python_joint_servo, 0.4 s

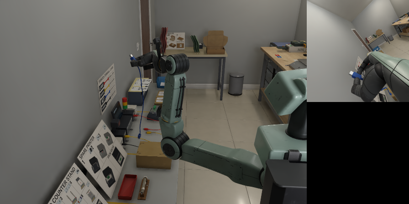R joints -58 79 109 -19 -109 79, 465 533 753, 22 94 -26, 97 -23 0, 4, tips 24 39 128, 24 69 131, 8 54 75, -14 52 67. Torso joints 576. Base. Camera -644 317 1059, 91 11 -40, 11 -99 -3
arm.servo_j([-1.007, 1.376, 1.895, -0.337, -1.901, 1.373])
arm.gripper.move(0.004)
arm.move_thumb(0.024, 0.039, 0.128)
arm.move_index(0.024, 0.069, 0.131)
arm.move_middle(0.008, 0.054, 0.075)
arm.move_ring(-0.014, 0.052, 0.067)
torso.move(0.576)
base.move(0.000, 0.000, 0.000)

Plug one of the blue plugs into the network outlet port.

arm.servo_j([-1.007, 1.376, 1.895, -0.337, -1.902, 1.373])
arm.gripper.move(0.001)
arm.move_thumb(0.025, 0.048, 0.125)
arm.move_index(0.026, 0.059, 0.125)
